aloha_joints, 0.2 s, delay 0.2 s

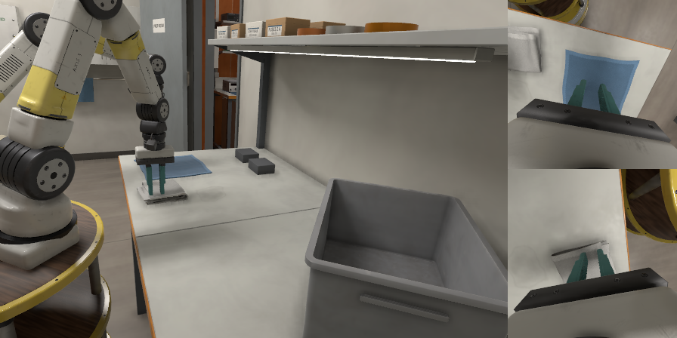R joints 1 14 -6 134 -15 32 -39, 430 -209 40, -1 0 -100, -70 71 0, 24. L joints -14 42 12 71 -17 72 -17, 669 -36 154, 0 0 -100, 72 70 0, 30. Camera -386 -834 473, 89 32 -33, 36 -93 6
[-0.246, 0.736, 0.205, 1.239, -0.305, 1.254, -0.292, 0.27, 0.024, 0.251, -0.098, 2.339, -0.260, 0.551, -0.673, 0.22]

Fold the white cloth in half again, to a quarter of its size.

[-0.246, 0.735, 0.205, 1.239, -0.305, 1.254, -0.292, 0.27, 0.026, 0.276, -0.103, 2.345, -0.268, 0.519, -0.668, 0.22]
